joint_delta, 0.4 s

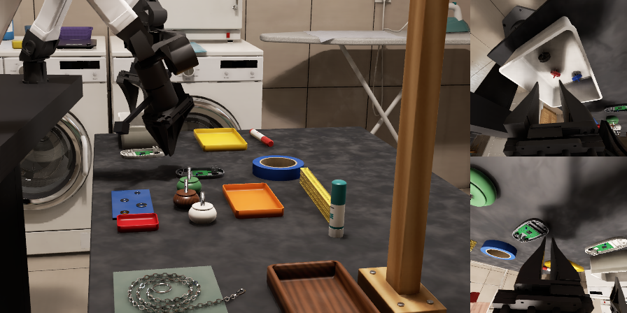R joints 15 29 113 15 77 -32, 452 -177 57, 32 32 -89, -76 65 -4, 10. L joints 26 31 104 49 68 -84, 363 129 69, -22 -31 -93, 94 -33 -11, 36. Camera 540 -1569 443, 4 96 -27, 100 -3 2

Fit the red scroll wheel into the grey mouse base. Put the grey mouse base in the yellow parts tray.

R498492528424568633500 L526507494503501385500
